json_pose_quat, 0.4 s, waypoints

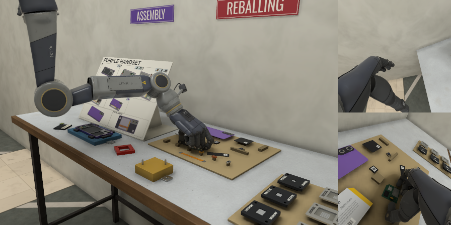R 354 -542 2, 17 -3 -98, -19 -98 0, 27, tips 17 18 107, 16 76 107, 6 44 74, -9 40 65, -21 39 59. L 493 278 446, 0 0 -100, -100 0 0, 96, tips 15 12 123, 21 -106 124, 4 -106 125, -13 -107 122, -28 -104 102. Base. Camera -424 -785 335, 89 38 -25, 40 -92 1
{"right": {"position": [0.354, -0.542, 0.002], "rotation": [0.007, 0.991, -0.096, 0.088], "gripper": 0.027, "thumb": [0.017, 0.018, 0.107], "index": [0.016, 0.076, 0.107], "middle": [0.006, 0.044, 0.074], "ring": [-0.009, 0.040, 0.065], "little": [-0.021, 0.039, 0.059]}, "left": {"position": [0.493, 0.278, 0.446], "rotation": [0.002, 0.707, -0.707, 0.000], "gripper": 0.096, "thumb": [0.015, 0.012, 0.123], "index": [0.021, -0.106, 0.124], "middle": [0.004, -0.106, 0.125], "ring": [-0.013, -0.107, 0.122], "little": [-0.028, -0.104, 0.102]}, "base": [0.000, 0.000, 0.000]}

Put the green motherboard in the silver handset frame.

{"right": {"gripper": 0.018, "thumb": [0.017, 0.023, 0.106], "index": [0.017, 0.068, 0.107], "middle": [0.006, 0.043, 0.074], "little": [-0.021, 0.039, 0.060]}}
